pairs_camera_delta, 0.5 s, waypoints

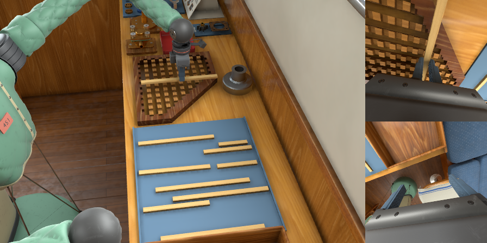R -147 338 793, 0 71 70, 2 70 -71, 110. L -4 -180 1536, 0 72 70, 13 69 -71, 15. Base. Camera 1871, 0 -71 -70

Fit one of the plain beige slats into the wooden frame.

R: position x=+0 y=+0 z=+0 | L: position x=-26 y=-98 z=+108 rotation rx=+0.2 ry=-0.1 rz=+0.1 grip=-15
